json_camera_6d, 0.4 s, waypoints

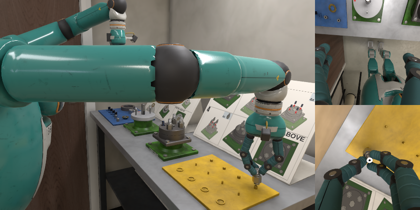R 258 160 598, -2 97 25, -94 -11 33, 1, tips 0 -9 146, 12 12 147, -12 6 146. L -156 -146 934, -2 97 24, 49 22 -85, 126, tips 0 75 145, 12 -74 147, -12 -74 147. Base. Camera 355, 2 -97 -23
{"right": {"position": [0.258, 0.160, 0.598], "rotation": [-0.349, 0.228, -0.909, -0.937, -0.110, 0.332], "gripper": 0.001, "thumb": [0.000, -0.009, 0.146], "index": [0.012, 0.012, 0.147], "middle": [-0.012, 0.006, 0.146]}, "left": {"position": [-0.156, -0.146, 0.934], "rotation": [0.873, -0.096, 0.478, 0.487, 0.218, -0.846], "gripper": 0.126, "thumb": [0.000, 0.075, 0.145], "index": [0.012, -0.074, 0.147], "middle": [-0.012, -0.074, 0.147]}, "base": [0.000, 0.000, 0.000]}

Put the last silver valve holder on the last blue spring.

{"right": {"position": [0.249, 0.131, 0.601], "rotation": [-0.341, 0.229, -0.912, -0.940, -0.108, 0.324], "gripper": 0.000, "thumb": [0.000, -0.006, 0.144], "index": [0.012, 0.007, 0.145], "middle": [-0.012, 0.005, 0.146]}, "left": {"position": [-0.156, -0.146, 0.934], "rotation": [0.873, -0.096, 0.478, 0.487, 0.218, -0.846], "gripper": 0.126, "thumb": [0.000, 0.075, 0.145], "index": [0.012, -0.074, 0.147], "middle": [-0.012, -0.074, 0.147]}, "base": [0.000, 0.000, 0.000]}
